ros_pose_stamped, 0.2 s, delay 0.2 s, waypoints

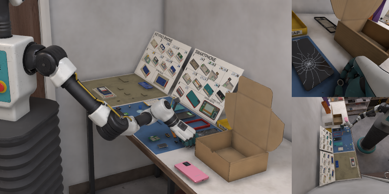R 377 -651 -3, 32 -9 -94, -26 -96 0, 9, tips 18 30 106, 18 64 108, 6 43 74, -10 40 66, -21 39 59. Base. Camera -1390 -989 956, 88 27 -38, 30 -95 1
pose: {position: {x: 0.3768, y: -0.6512, z: -0.0027}, orientation: {x: 0.977, y: -0.131, z: 0.165, w: 0.023}}
gripper: {position: 0.0093}
thumb: {thumb_x: 0.0175, thumb_y: 0.0297, thumb_z: 0.1065}
index: {index_x: 0.0176, index_y: 0.0645, index_z: 0.1076}
middle: {middle_x: 0.0063, middle_y: 0.0435, middle_z: 0.0743}
ring: {ring_x: -0.0098, ring_y: 0.0402, ring_z: 0.0657}
little: {little_x: -0.0214, little_y: 0.0389, little_z: 0.0594}
base: {forward: 0.0000, left: 0.0000, turn_left: 0.000}

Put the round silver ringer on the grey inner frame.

pose: {position: {x: 0.3764, y: -0.6510, z: -0.0019}, orientation: {x: 0.977, y: -0.131, z: 0.166, w: 0.024}}
thumb: {thumb_x: 0.0176, thumb_y: 0.0287, thumb_z: 0.1058}
index: {index_x: 0.0172, index_y: 0.0643, index_z: 0.1075}
middle: {middle_x: 0.0063, middle_y: 0.0438, middle_z: 0.0739}
ring: {ring_x: -0.0107, ring_y: 0.0404, ring_z: 0.0658}
little: {little_x: -0.0210, little_y: 0.0388, little_z: 0.0587}
base: {forward: 0.0001, left: 0.0000, turn_left: 0.000}
